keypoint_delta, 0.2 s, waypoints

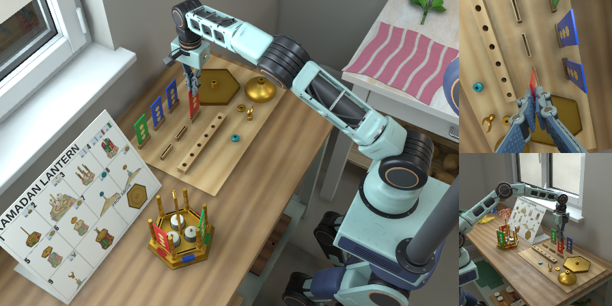R -103 1090 1035, 0 100 0, -87 0 49, 3. Base. Camera 1242, 1 81 59, 100 -1 0

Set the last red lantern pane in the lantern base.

R501482491496500503504500497 B500500500
